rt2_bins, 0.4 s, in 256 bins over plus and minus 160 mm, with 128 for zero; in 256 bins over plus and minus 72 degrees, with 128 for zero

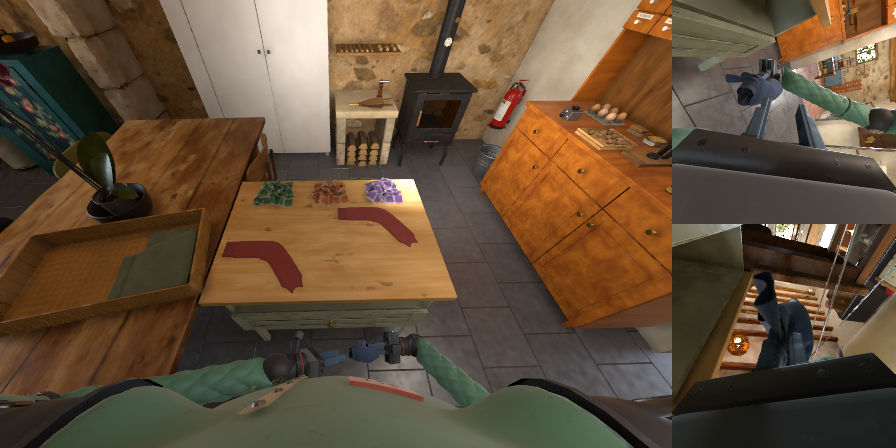R 336 -133 599, -12 96 26, -92 -1 -39, 13. L 291 -8 722, 25 -90 -35, -48 -43 77, 35. Base. Head 0 50. Camera 133 0 1609, 64 0 -77, 0 -100 0

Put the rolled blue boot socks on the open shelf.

0 138 156 134 114 127 108 235 130 149 171 128 128 128 173 128 128 128 128 128
